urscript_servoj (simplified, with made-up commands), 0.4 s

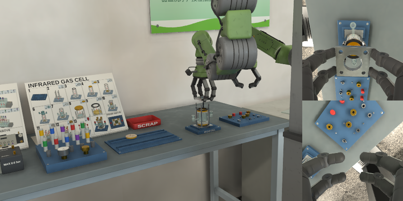R joints -4 -38 87 66 116 153 -105, 421 -173 180, 0 0 -100, -70 -71 0, 22, tips 19 -19 131, 18 19 131, -18 19 131, -18 -19 131. L joints -23 -7 65 54 121 146 -35, 483 24 154, -1 0 -100, 100 0 -1, 52, tips 19 35 146, 18 -34 146, -18 -34 146, -18 34 146. Torso joints 816. Base. Camera -702 881 467, 87 -44 -21, -46 -89 -5
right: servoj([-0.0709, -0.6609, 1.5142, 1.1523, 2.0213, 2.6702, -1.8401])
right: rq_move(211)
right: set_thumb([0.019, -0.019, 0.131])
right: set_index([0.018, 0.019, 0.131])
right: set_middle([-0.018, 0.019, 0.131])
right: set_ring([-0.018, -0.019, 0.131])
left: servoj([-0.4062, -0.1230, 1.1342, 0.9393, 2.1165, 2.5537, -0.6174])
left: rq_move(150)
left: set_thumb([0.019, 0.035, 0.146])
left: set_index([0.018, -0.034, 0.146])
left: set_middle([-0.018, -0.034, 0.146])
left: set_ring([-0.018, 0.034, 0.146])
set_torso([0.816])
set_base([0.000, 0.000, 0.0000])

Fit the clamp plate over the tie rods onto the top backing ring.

right: servoj([-0.0707, -0.6620, 1.5144, 1.1534, 2.0214, 2.6702, -1.8401])
right: rq_move(212)
right: set_thumb([0.018, -0.019, 0.131])
right: set_index([0.018, 0.018, 0.131])
left: servoj([-0.3964, -0.1261, 1.0894, 0.9727, 2.1513, 2.5030, -0.5972])
left: rq_move(180)
left: set_thumb([0.019, 0.019, 0.143])
left: set_index([0.018, -0.009, 0.140])
left: set_middle([-0.018, -0.010, 0.140])
left: set_ring([-0.018, 0.010, 0.140])
